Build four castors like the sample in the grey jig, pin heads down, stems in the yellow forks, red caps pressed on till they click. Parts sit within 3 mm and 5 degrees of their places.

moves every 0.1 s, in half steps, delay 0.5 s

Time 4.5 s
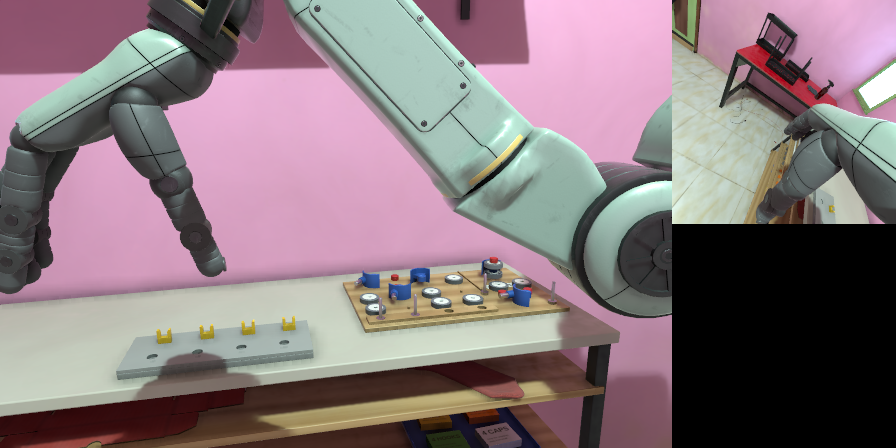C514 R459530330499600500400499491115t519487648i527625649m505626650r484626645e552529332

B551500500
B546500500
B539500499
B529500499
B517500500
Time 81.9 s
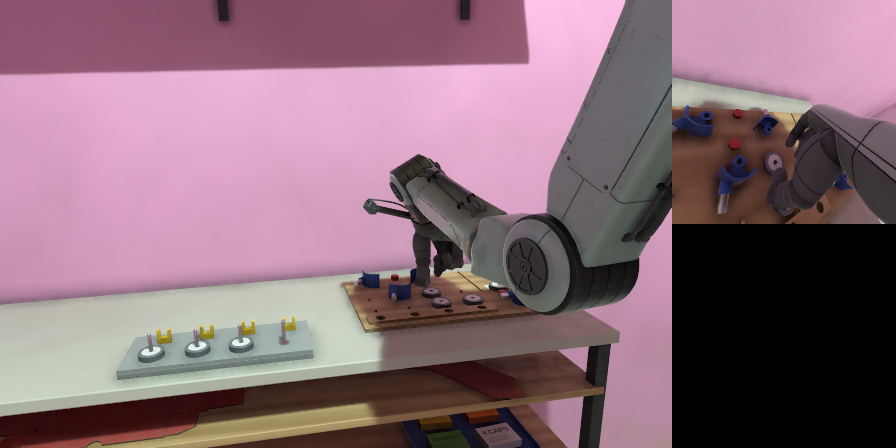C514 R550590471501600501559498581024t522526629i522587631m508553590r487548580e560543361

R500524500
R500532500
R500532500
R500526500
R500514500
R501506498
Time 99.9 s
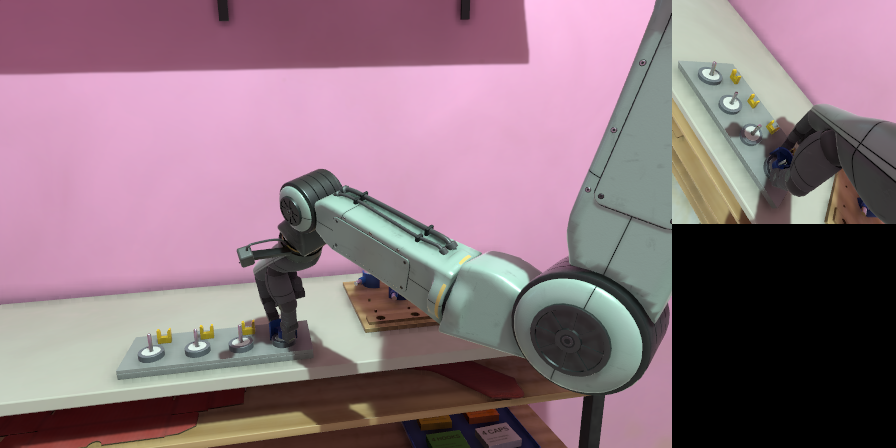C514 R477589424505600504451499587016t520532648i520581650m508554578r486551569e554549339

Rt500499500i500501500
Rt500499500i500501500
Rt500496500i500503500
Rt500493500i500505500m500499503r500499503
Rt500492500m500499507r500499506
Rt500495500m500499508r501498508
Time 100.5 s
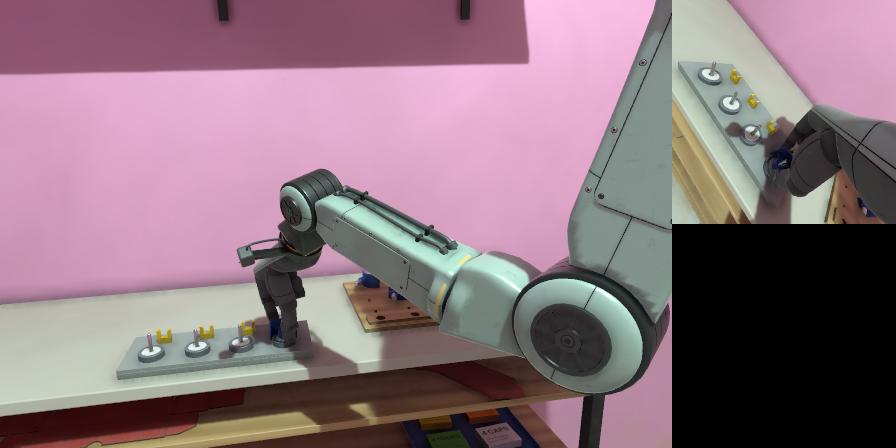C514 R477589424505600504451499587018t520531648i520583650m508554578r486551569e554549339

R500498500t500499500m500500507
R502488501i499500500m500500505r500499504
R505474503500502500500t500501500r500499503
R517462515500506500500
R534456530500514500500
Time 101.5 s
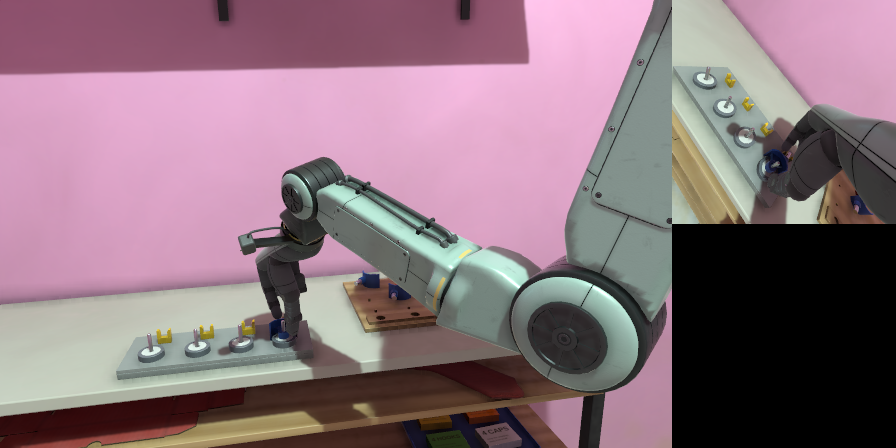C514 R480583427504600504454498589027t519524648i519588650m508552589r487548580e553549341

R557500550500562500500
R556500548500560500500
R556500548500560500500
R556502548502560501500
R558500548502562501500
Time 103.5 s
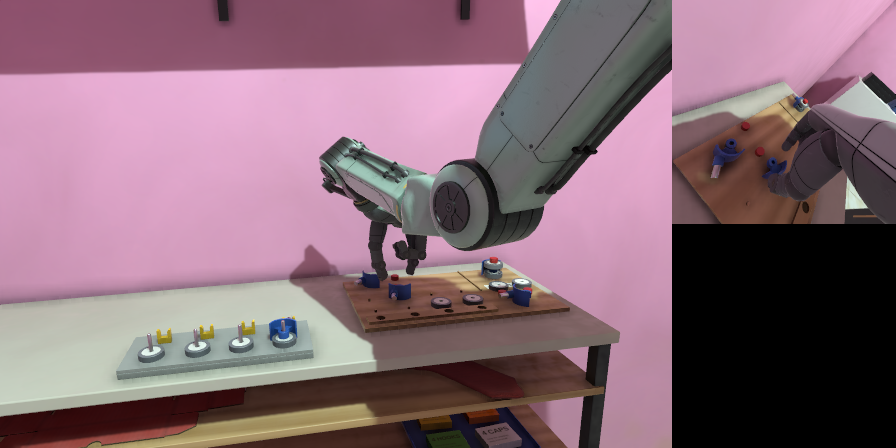C514 R532583471500600500591500541027t519524648i519588650m508552589r487548580e544531377

R500530500
R500524500
R500512500
R500504500
R500502500
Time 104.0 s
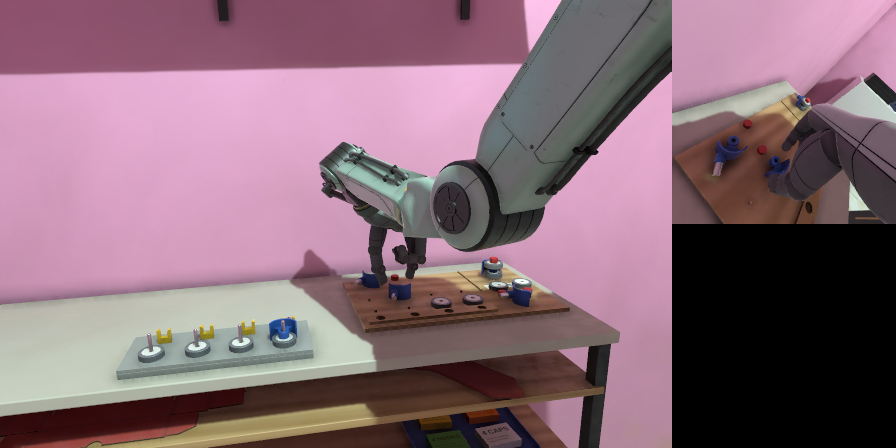C514 R531587471500600500590500543027t519524648i519588650m508552589r487548580e544531377

hold
hold
Rt500501500i500497500
Rt500504500i501494500
hold
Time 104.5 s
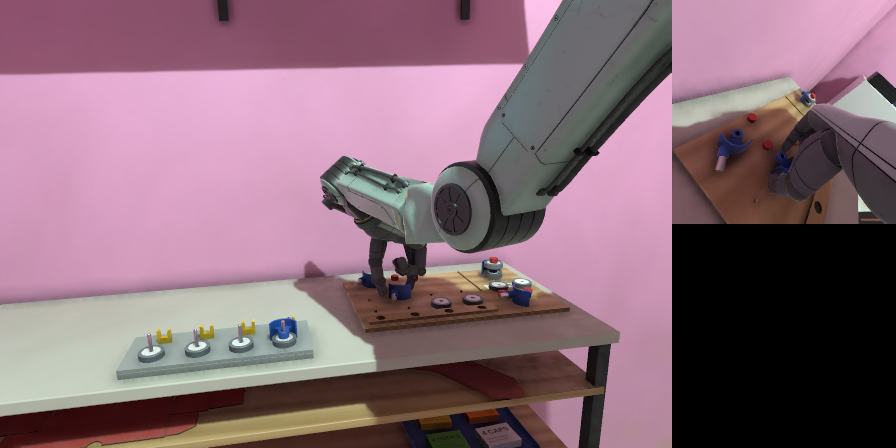C514 R531591471500600500590500543027t519524648i519588650m508552589r487548580e544531377

Rt500504500i501494500
Rt500503500i500495500
Rt500503500i500495500
Rt500504500i500494500
Rt500501500i500497499
Rt500505499i501494498m500500498r500501497
Rt500506499i501494498m500500496r500500496
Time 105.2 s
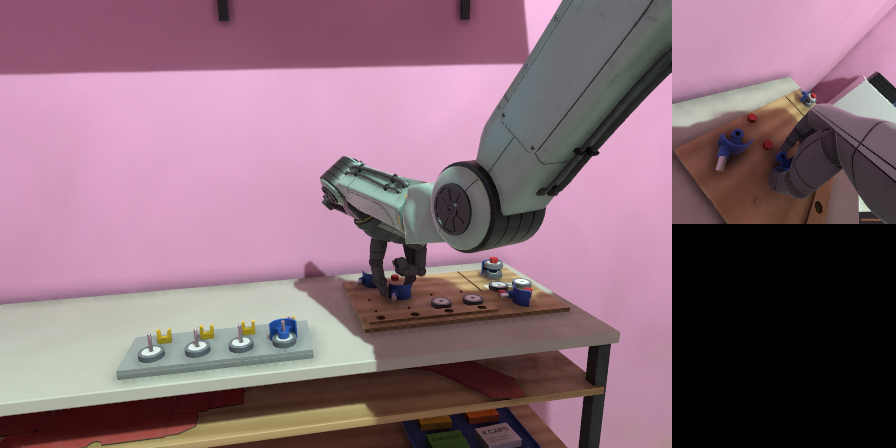C514 R531591471500600500590500543021t520527648i520582650m508552589r487548580e544531377

R500498500t501508499i501493499
R498486499m500500496r500500497
R497470497m500500496r500500497
R484448490500496500500m500500496r500500497
R466436479500486500500m500500496r500500497
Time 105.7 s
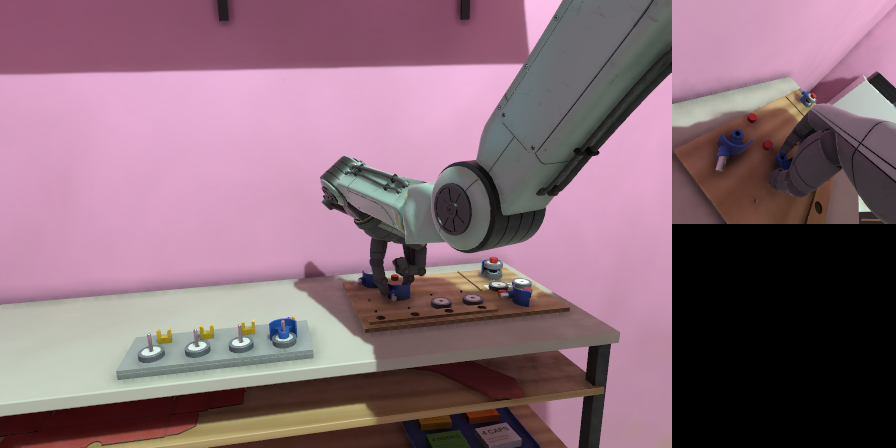C514 R531591471500600500590500543018t519528649i520578650m508552589r487548579e544531377

R448446470500466500500
R437464463498446499500m500501497r500501497
R436480460498434499500
R438490461500432500500
R441498464500432500500r500502499
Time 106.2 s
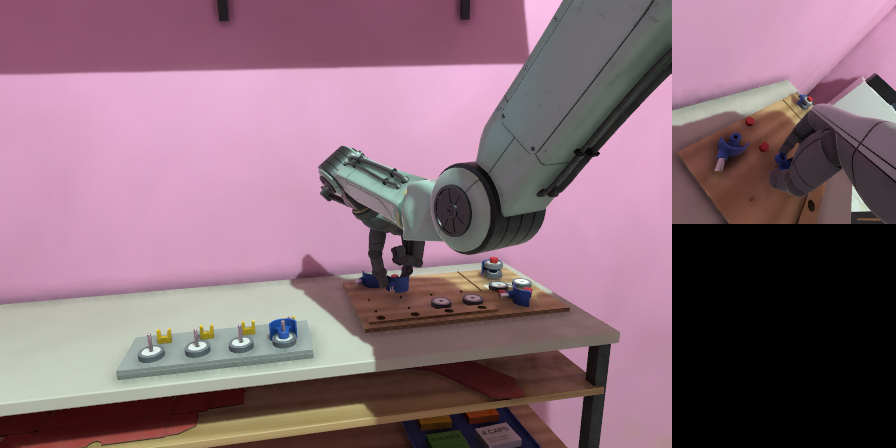C514 R529583470500600501589500546017t520529649i520578650m508552581r487548573e543532375

R445500467499432502500
R446500469499434502500
R448500470499434502500
R450502470499432502500
R452502471499432502500
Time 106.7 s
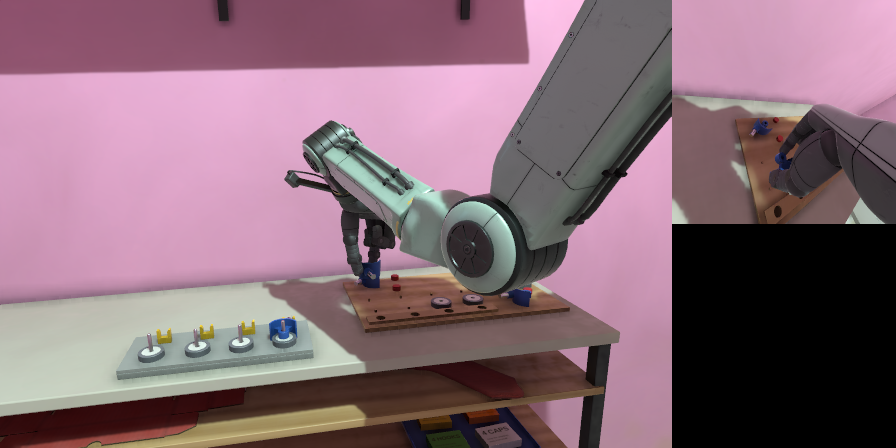C514 R514575460500600500558500582017t520529649i520578650m509553578r487549570e545539363

R452500471499432502500
R453502473499434502500
R453502473499434502500
R453500473499432502500
R453500473498432501500
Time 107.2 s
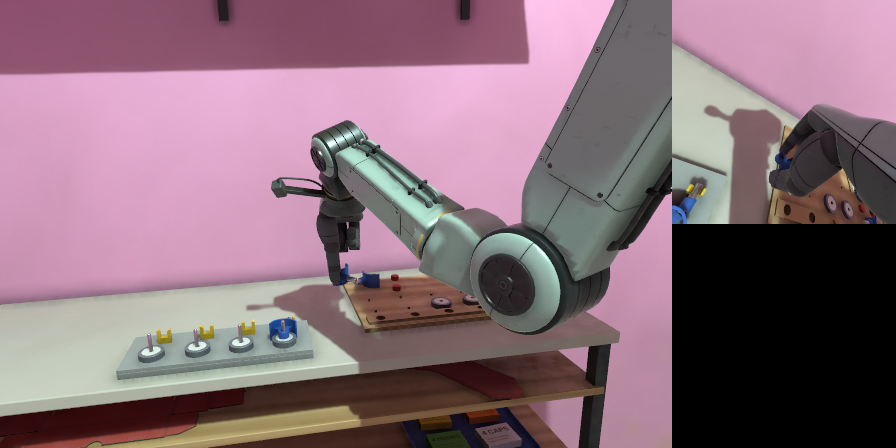C514 R497575451501600500490500599017t520529649i520578650m509553578r487551569e551545353

R454502471498434501500
R452500471497434503500
R451500473498432501500
R449500472498432501500
R448502470498432501500
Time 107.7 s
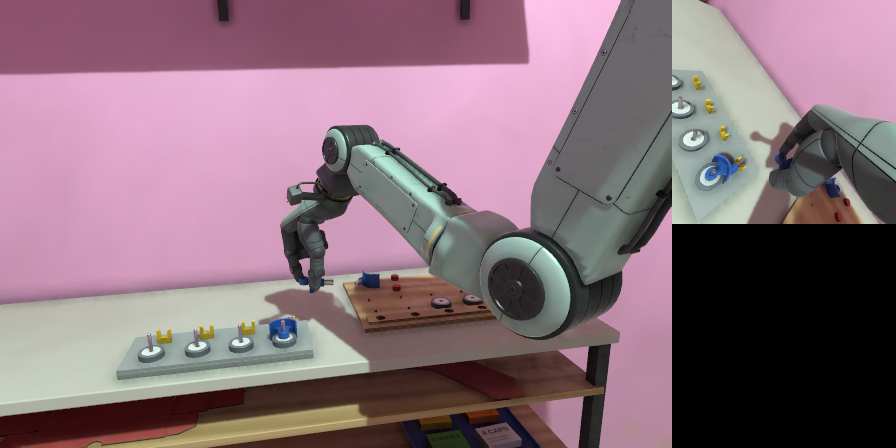C514 R486575444501600501437500577017t520529649i520578650m509553578r487551569e551545354

R446500469498432501500
R447500467498434501500
R443500466498434499500
R439502463498434499500
R439504465498440499500
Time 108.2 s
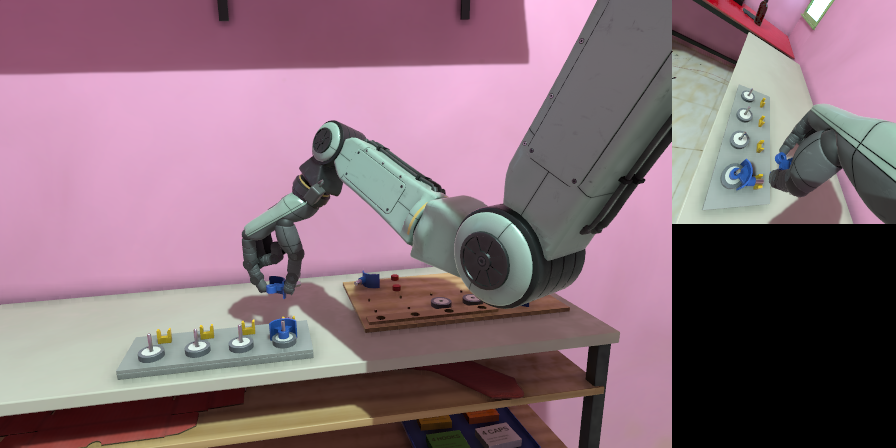C514 R472575436501600501403500524017t520529649i520578650m509553578r487551569e546540362

R443508466498446501500
R452510471499460502500
R464514478500476500500
R481514487500488500500
R493510496
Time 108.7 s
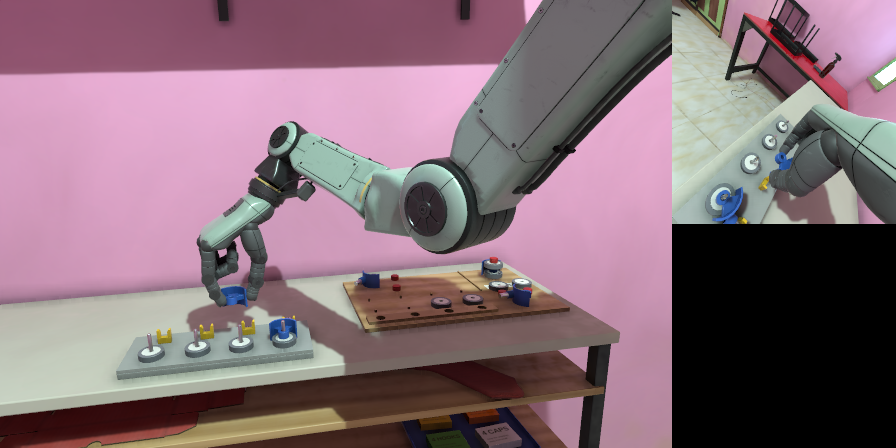C514 R456576426500600501408501460017t520529649i520578650m509553578r487551569e533528374

R498508499
hold
hold
R501504498503504503500
R501508496507506504500
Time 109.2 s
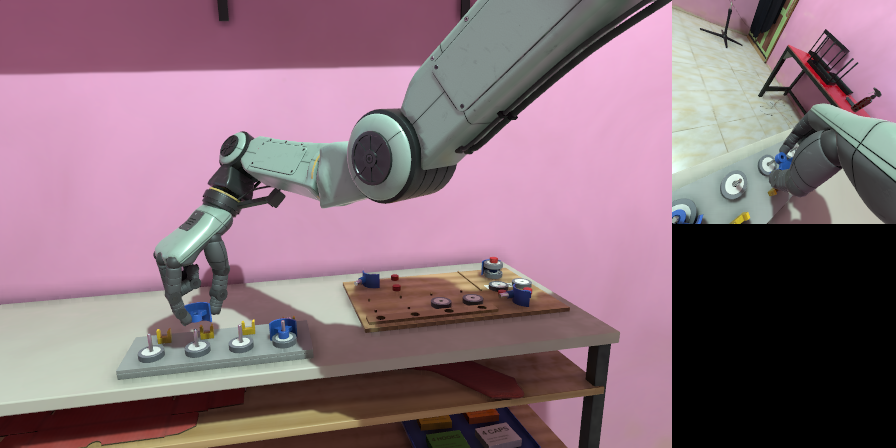C514 R445579419501600500426500432017t520529649i520578650m509553578r487551569e520517380

R502510494508504502500
R499510496
R501518498
R500522500
R499524502
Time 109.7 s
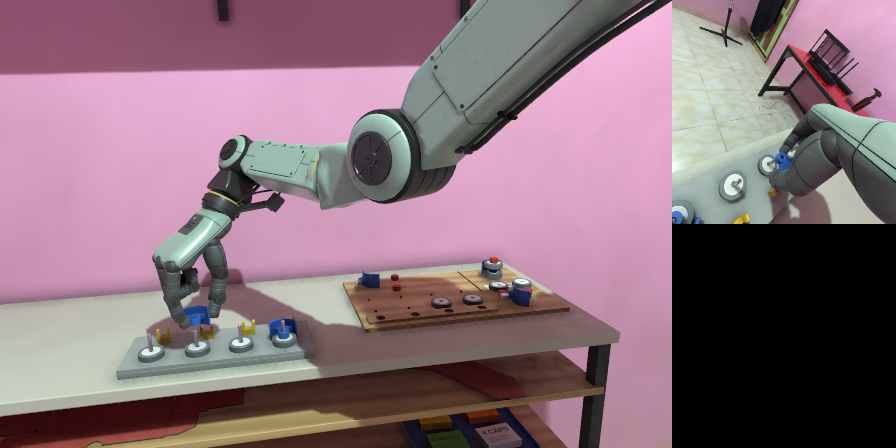C514 R444580419499600501426500433017t520529649i520578650m509553578r487551569e521518379

R500524500
R500520500
R500512500
R500506500
hold
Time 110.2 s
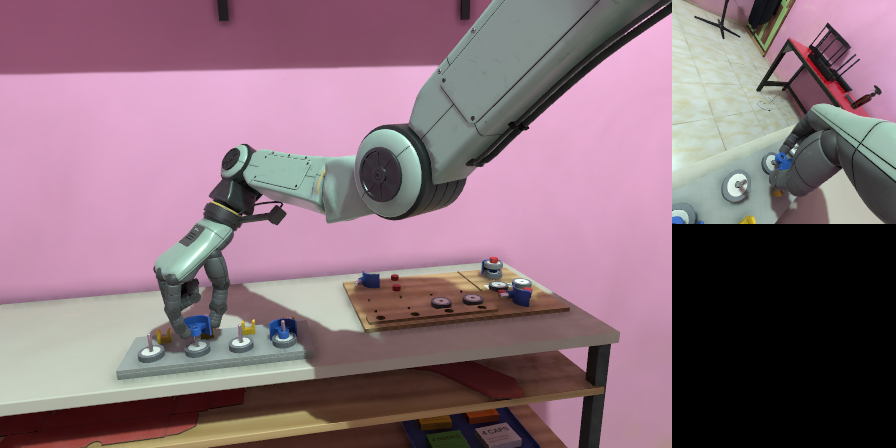C514 R444586419499600504424502435017t520529649i520578650m509553578r487551569e522520377

hold
Rt500503499i500497499
Rt500501500i500501500
Rt500499500
Ri500501500
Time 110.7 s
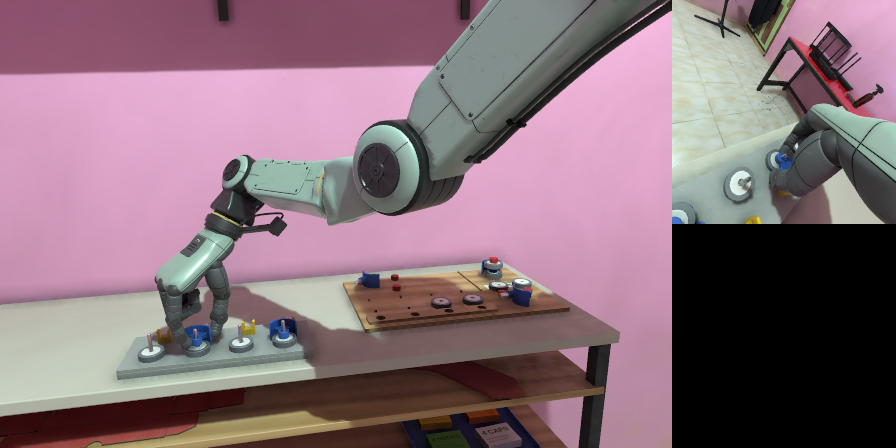C514 R444589419498600504424501435017t520529649i521578650m509553578r487551569e522520377

Rt500499500i500502500
hold
Rt500495500i499507500m500500501
Rt500493499i498512500m500499506r500498505
Rt500495500i498513500m500499508r500498508
Rt500499500i499506500m499500507r500498508
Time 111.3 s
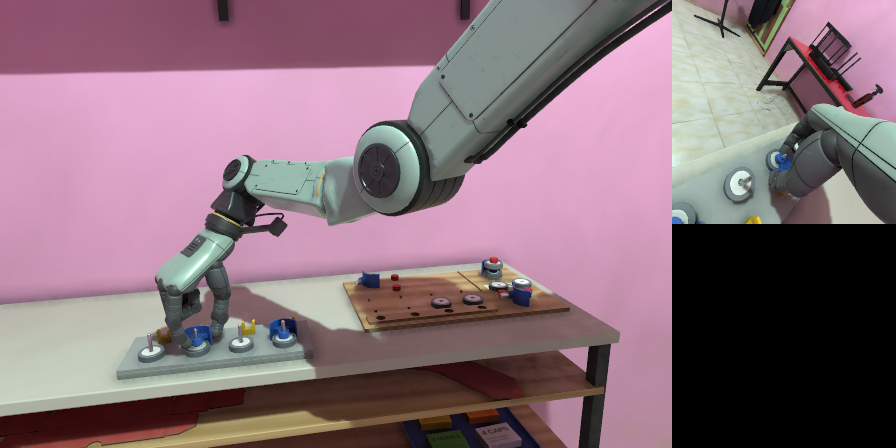C514 R444589419498600504424501435020t520527649i521579650m509553578r487551569e522520377

Rt500502500i500499500m499500505r500499505
Rt500503500m500500504r500499503
R500492500
R500480500
R512466503500502500500
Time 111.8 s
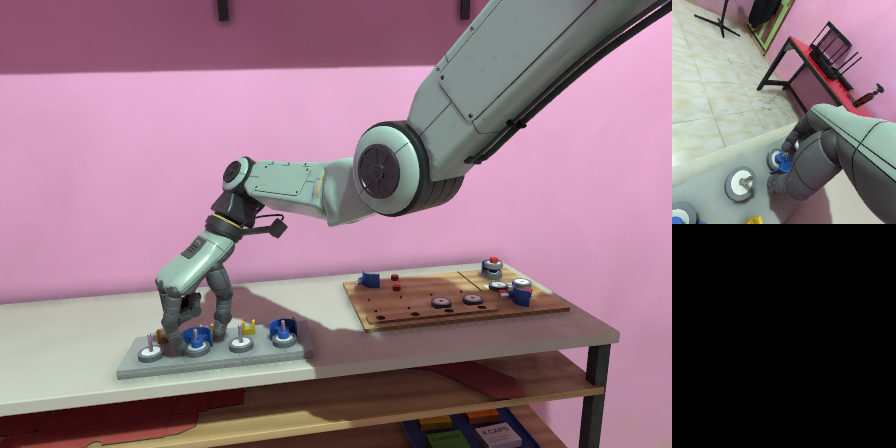C514 R444590419499600504424502435031t519521649i519591650m508552585r487549575e522520377

R531454506500504500500
R553458512500512500500
R572474517500524500500
R585486522498532499500
R597494523498542499500
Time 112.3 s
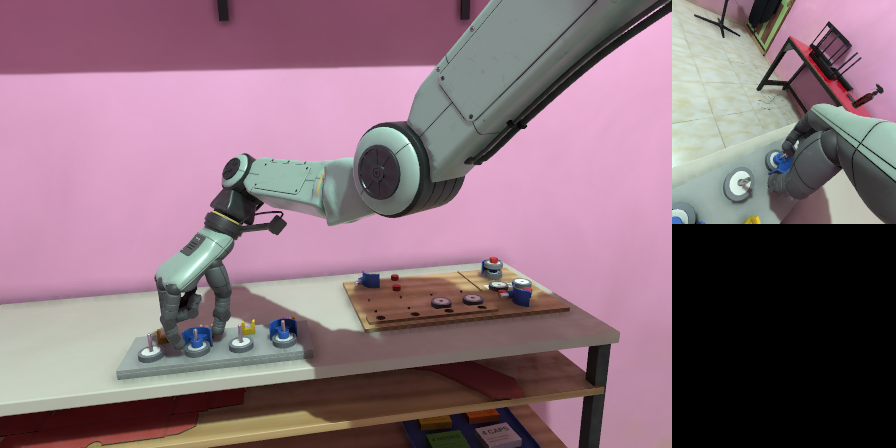C514 R445586419499600504424502435027t520524649i519589650m508552589r487548579e523521376

R607498526498554499500
R613500528498560499500
R612502529498562499500
R608502528498562499500
R604502527499564498500
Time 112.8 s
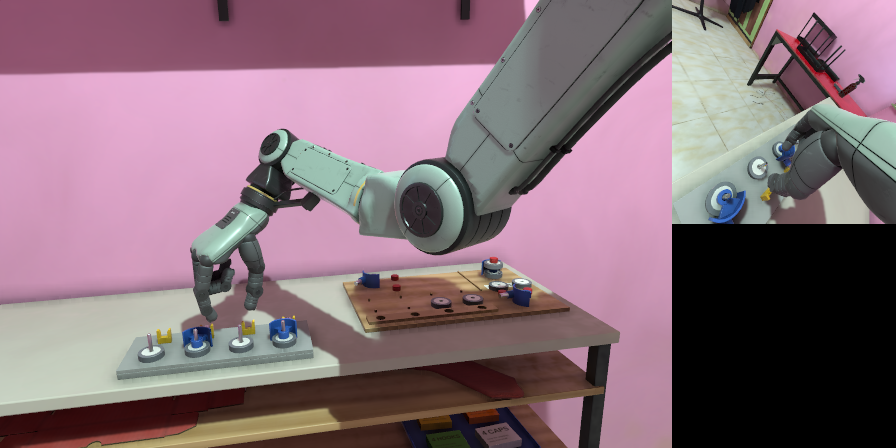C514 R463578424499600505412501452027t519524649i519589650m508552589r487548579e539534369

R601502526499564498500
R599502524498564499500
R597502523500564500500
R595502525501564498500
R595502525501564498500
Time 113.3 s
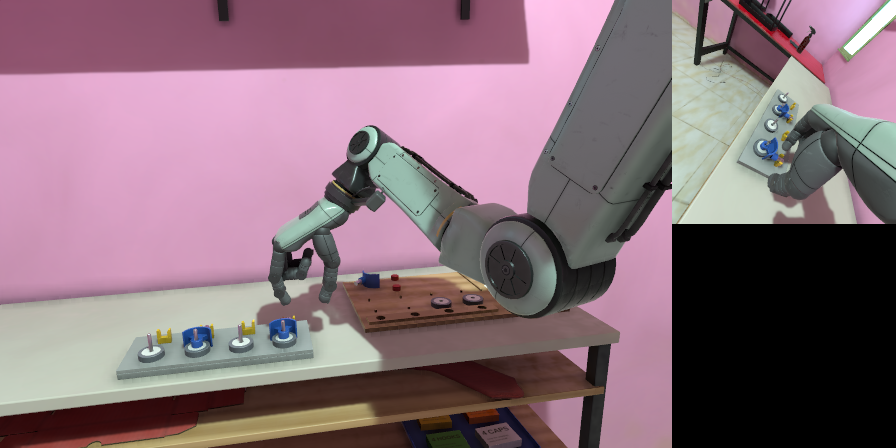C514 R490578430500600503400500501027t519524649i519589650m508552589r487548579e555544358

R597502525501564498500
R597500525500564500500
R597500525500564500500
R601502526501566498500
R603502527501566498500
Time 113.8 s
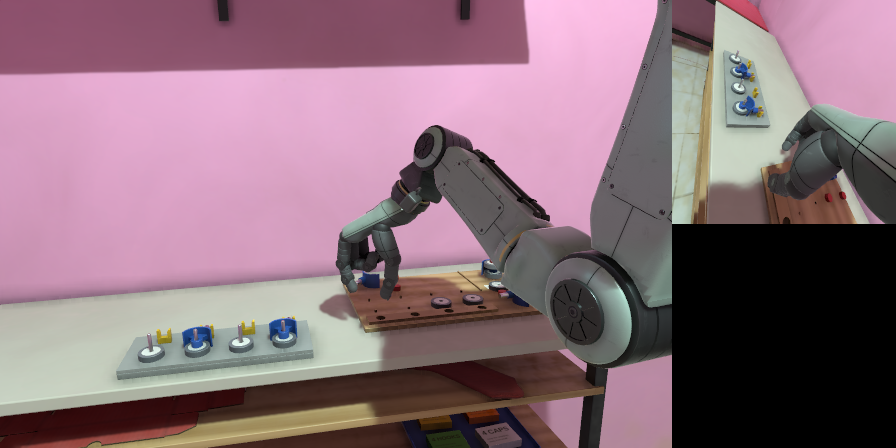C514 R520578438501600501423500563027t519524649i519589650m508552589r487548579e567550343

R606500528501564498500
R612500529501564498500
R616502530501562498500
R618504531501560498500
R610506529501554498500
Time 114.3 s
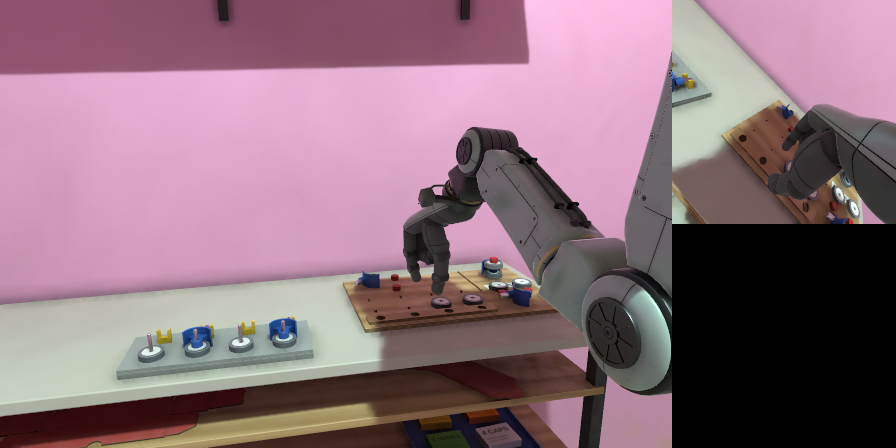C514 R547578445500600500473500596027t519524649i519589650m508552589r487548579e570551337

R597508525501542498500
R575512520501528498500
R552518514501518498500
R529518508
R512514503
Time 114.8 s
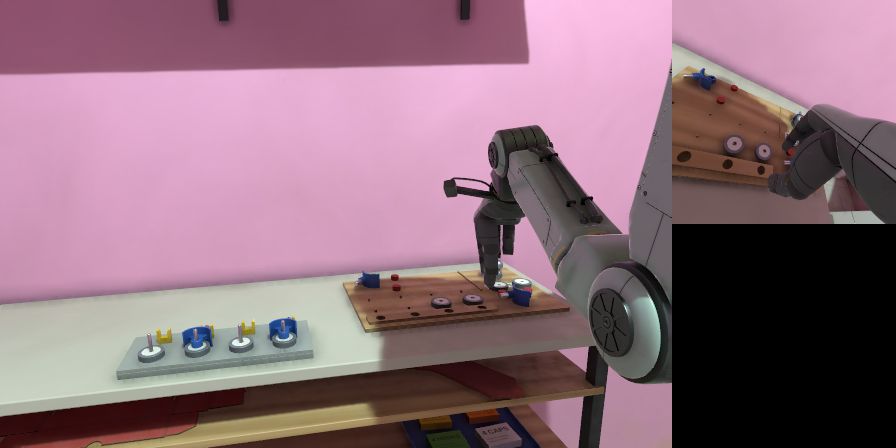C514 R577578453499600500531501595027t519524649i519589650m508552589r487548579e572550343

R504508501
R500504500
R500502500
hold
hold
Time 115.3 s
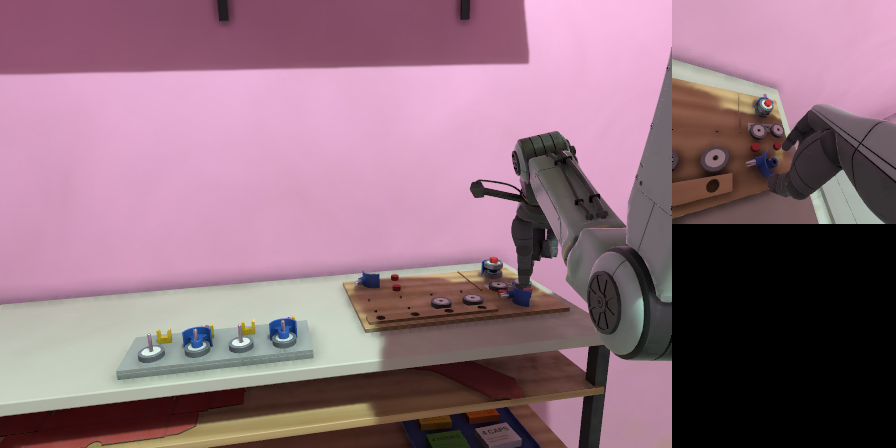C514 R593582457499600500548501588027t519524649i519589650m508552589r487548579e574549346

R500510500
R498522499
R498530499
R500532500
R500524500
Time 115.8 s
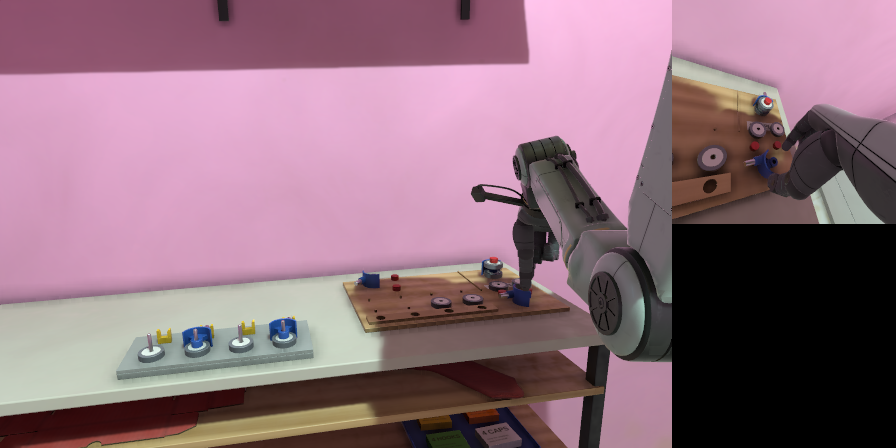C514 R593583457500600500548500588027t519524649i519589650m508552589r487548579e574549346

R500514500
R500506500
hold
hold
Rt500503500i500496500
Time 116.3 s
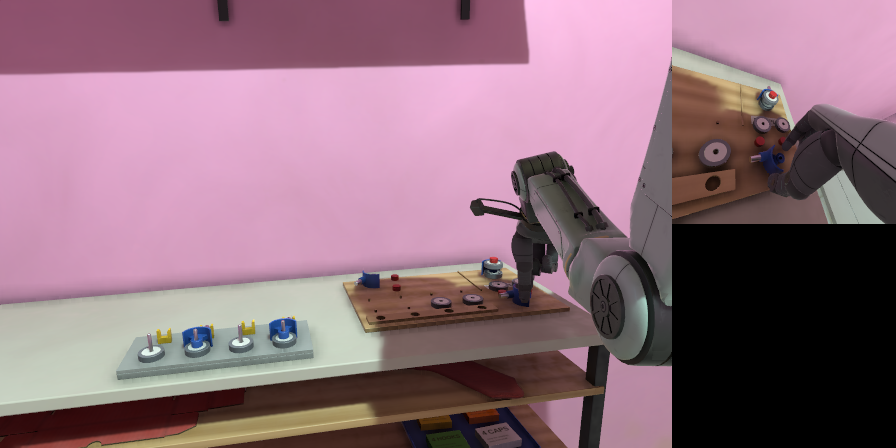C514 R593590457500600500548501588027t519524649i519589650m508552589r487548579e574549344

Rt500505500i501495500
Ri501495500
Rt500505500i501495500
Rt500504500i500495500
Rt500504500i500495500
Rt500501500i500498500
Rt500504499i500497499
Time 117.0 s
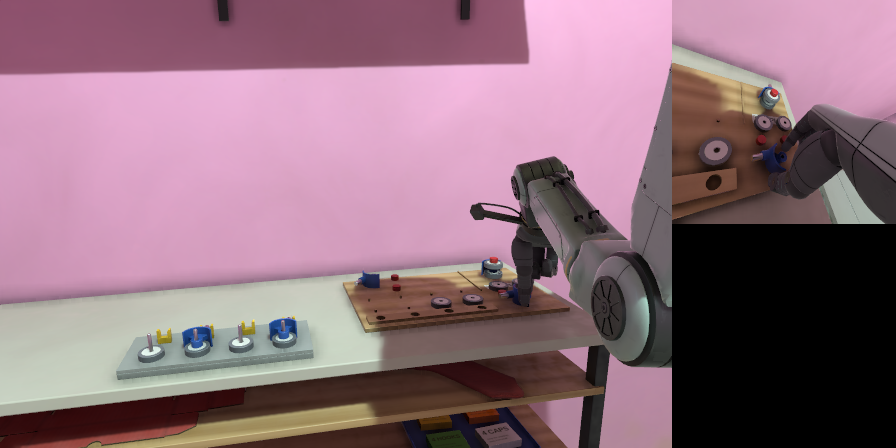C514 R593591457500600500548500588024t520526649i519586650m508552589r487548579e574549344

Rt500506498i501494498m500500496r500500497
Rr500500496
R498494499t500507499i501493499m500500496
R496484499m500500496r500500496
R481474501500502500500t501507499m500500496
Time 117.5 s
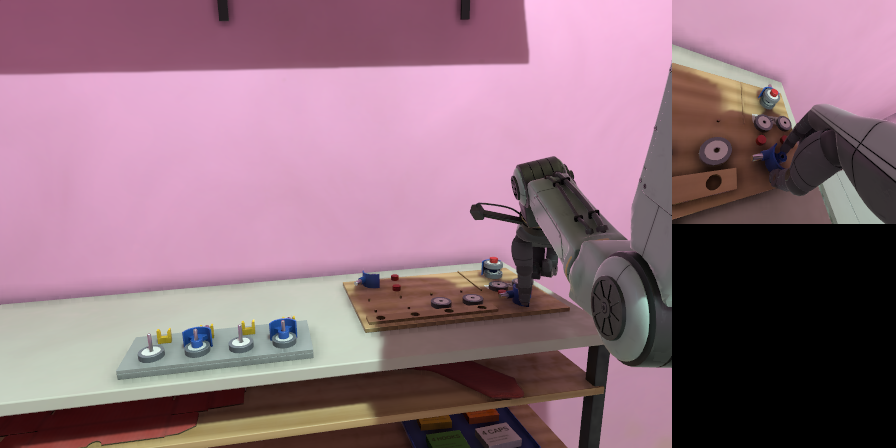C514 R593591457500600500548500588017t520531649i520581650m508552589r487548579e574549344

R454468502500504500500m500500496r500500497
R424472505500510500500m500500496r500501497
R401482507500516500500
R386490507500520500500m500501498r500501498
R381496506498524499500r500502499
